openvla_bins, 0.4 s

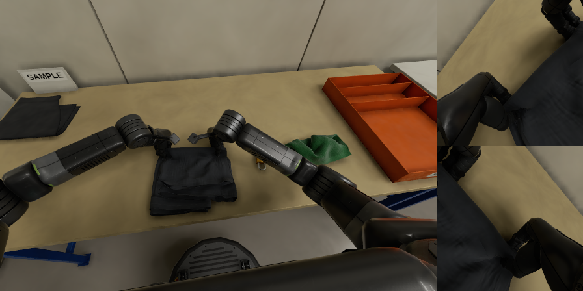R -12 16 694, 4 69 72, -34 -67 66, 5, tips 15 26 124, 21 46 124, 5 46 125, -13 47 122, -28 86 110. L -197 26 682, -3 69 72, -16 71 -69, 5, tips 16 -27 125, 21 -47 125, 5 -47 126, -13 -48 122, -27 -49 109. Base. Head -8 52. Camera 587, 0 -59 -81

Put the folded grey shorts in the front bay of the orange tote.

128 121 119 128 128 128 0 128 128 128 128 128 128 128 128 128 128 128 128 128 128 128 128 122 120 128 128 128 0 128 128 128 128 128 128 128 128 128 128 128 128 128 128 128 128 128 128 128 128
